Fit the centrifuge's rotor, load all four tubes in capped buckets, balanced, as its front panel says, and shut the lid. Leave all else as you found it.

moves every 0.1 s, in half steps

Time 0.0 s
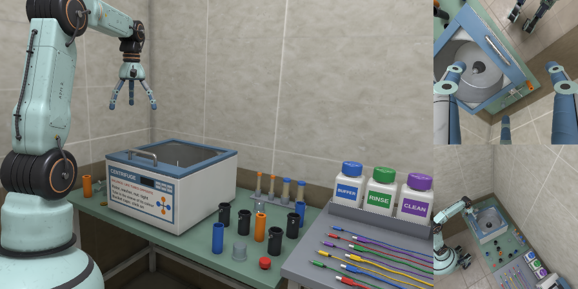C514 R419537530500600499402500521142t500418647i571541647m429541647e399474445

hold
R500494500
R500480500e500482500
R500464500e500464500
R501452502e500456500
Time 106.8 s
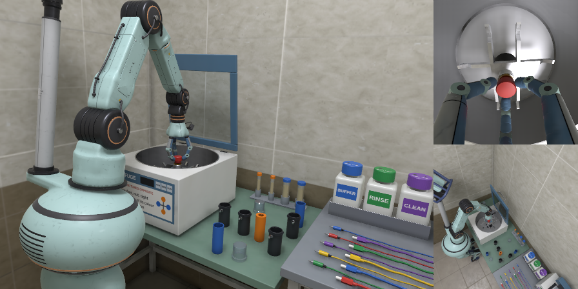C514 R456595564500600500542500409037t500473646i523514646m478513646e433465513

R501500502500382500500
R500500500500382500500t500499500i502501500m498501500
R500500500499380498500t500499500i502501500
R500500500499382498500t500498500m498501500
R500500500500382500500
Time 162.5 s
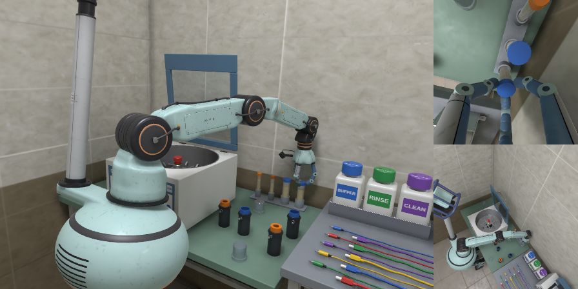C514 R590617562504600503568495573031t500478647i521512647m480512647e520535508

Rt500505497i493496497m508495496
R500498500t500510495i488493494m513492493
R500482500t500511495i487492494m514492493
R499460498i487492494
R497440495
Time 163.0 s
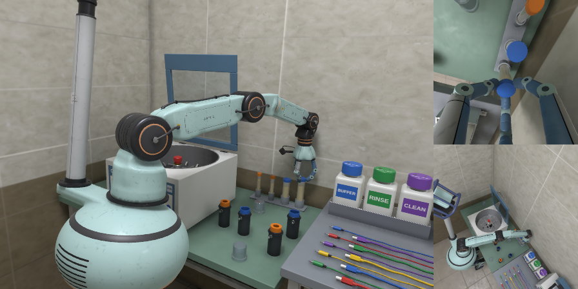C514 R590612562504600503568495574029t500478646i520512646m481511646e520532507

R496428487t500507497i492495496m509495496
R486426460t500508497i490494496m511494495
R473432433t500509497i489493495m512493495
R462442412t500510496i487492494m513492494
R460458402
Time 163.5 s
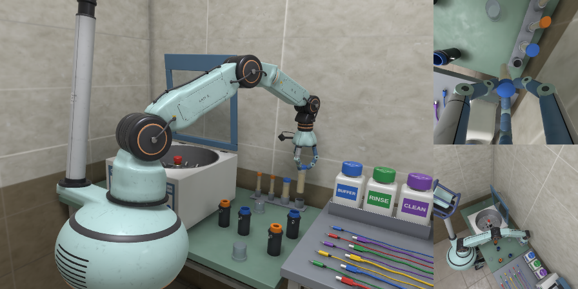C514 R584594546505600504567494574029t500478646i520511646m481511646e514504499

R460472393
R460484393
R458492389
R456496390
R461498399
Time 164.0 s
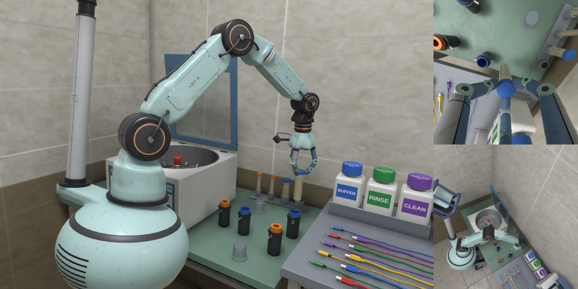C514 R573590516504600504567494574028t500478646i520511646m481511646e504481485

R465500408
R474504431
R484506457
R493504481t500509496i490494495m511494495
R497502495t500507497i492495496m509495496
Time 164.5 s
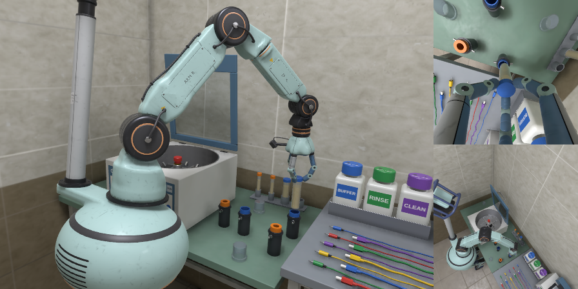C514 R568591503504600504567495574029t500478646i520511646m481511646e500475478

hold
hold
R500500500
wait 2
R500504496501500502500
R501510493
R500520496
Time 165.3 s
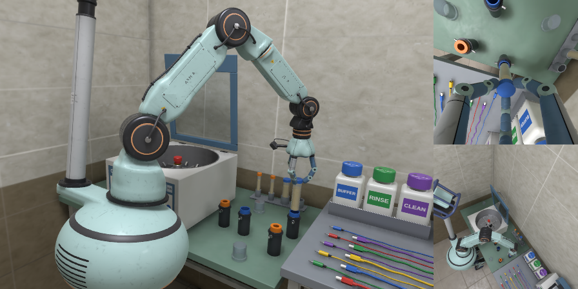C514 R568593502503600504568495574029t500478646i520511646m481511646e501475478

R499532498
R500558500
R500582500
R500588500
R500578500t500509496i489494495m511493495
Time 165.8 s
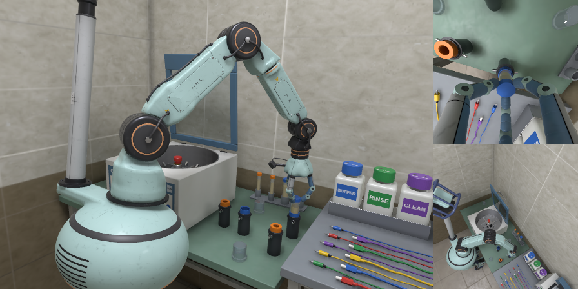C514 R568612501503600504568496574029t500478646i520511646m481511646e509483481

R500552500t500510496i488493494m512492494
R500528500t500511496i487493494m513492494
Rt500509497i490494496m511493495
R500502500t500507497i492495497m509495496
hold
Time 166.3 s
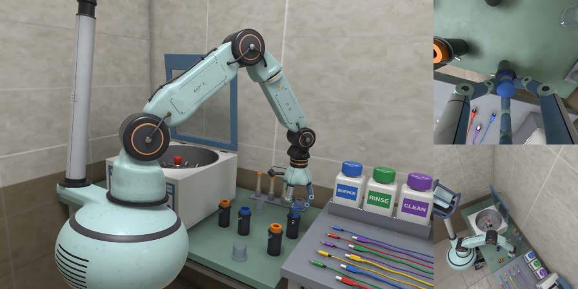C514 R568617501503600504568495574029t500478646i520512646m481511646e512488482

hold
Rt500506498i493496497m507496497
R500498500500498500500t500502499i498499499m502499499
Rt500499500i501501500m499500500
R500494500500502500500t500497500i503502500m497501500
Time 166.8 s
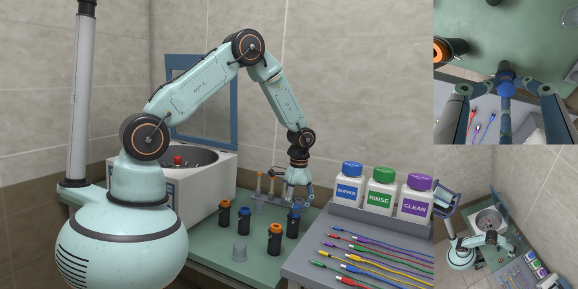C514 R568617501503600504567495574031t500477646i521512646m480512646e512488482

R500478500t500495500i504502500m496502500
R498458505t500488500i509505500m490506500
R501446530t500490500i507504500m492505500
R508444563t500494500
R513456596499500503500
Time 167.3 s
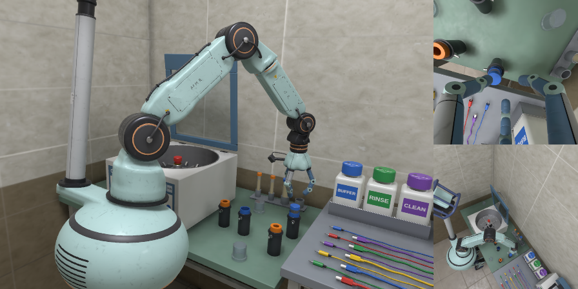C514 R569606508503600504568495573052t500466646i529517646m471517647e507483483

R514472617497500504500
R516486627
R517494629499500503500
R516502627499500503500
R517508625498500501500
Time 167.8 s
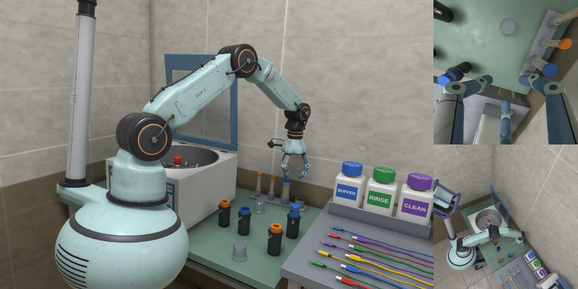C514 R573602545500600500568500573053t500466647i530517646m470517646e510496498

R517510625
R517510614500500500500
R513512583
R508512554
R506506526
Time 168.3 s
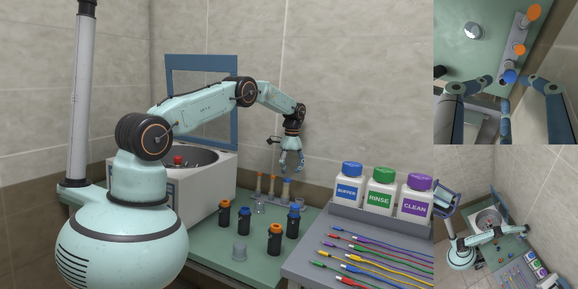C514 R575605568500600499568501573053t500466647i530517646m470517646e513520511

hold
hold
R500500500
hold
hold
R501516502t500505500i496498500m504498500
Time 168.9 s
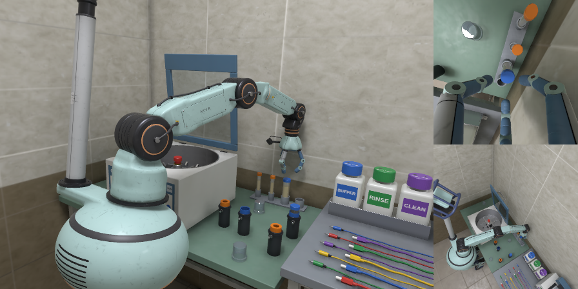C514 R576606569500600500568500573053t500466647i530517646m470517646e513521511

R501532506
R499544507t500505500m504498500
R501546506t500505500i496498500m504497500
R501536502t500505500m504497500
R500522500t500505500i496498500m504497500
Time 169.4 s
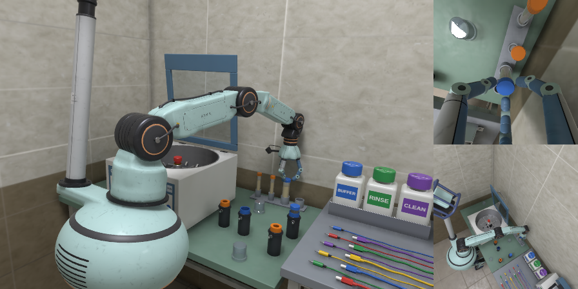C514 R576616570500600500568500573039t500473646i525514646m476514647e514528513

R500510500t500505500i497498500m504498500
Rt500505500i497498500m504498500
Rt500505500i497498500m504498500
Rt500499500i496498500m500499500
Rt500501499i500500501m501499499
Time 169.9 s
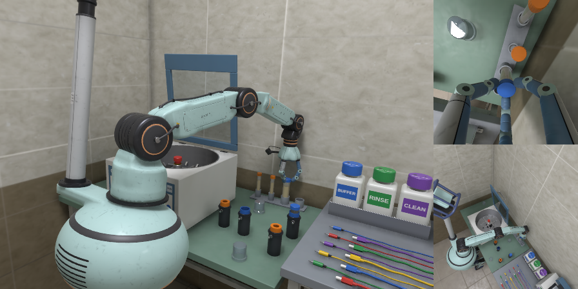C514 R576617570500600500568500573032t500477647i521512647m478512647e514529513

Rt500505498i495497498m506496497
R500496500t500510496i491495496m512494495
R500478500
R499458498t500508497m510494496
R497442495i491495496
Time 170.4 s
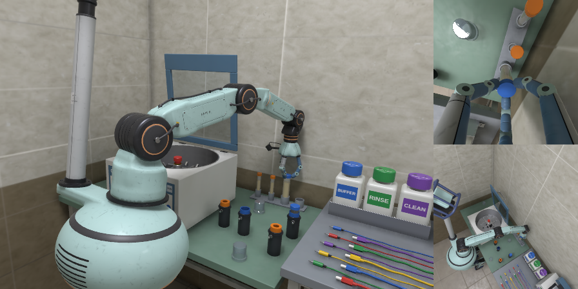C514 R575611570500600500568500573029t500479646i520512646m480512646e514526513

R492432488t500508497i491494495
R473430466501502502500t500509497i489493495m512493495
R450432442t500510496i488493494m513492494
R433444421t500511496m514492494
R424458410i487493494
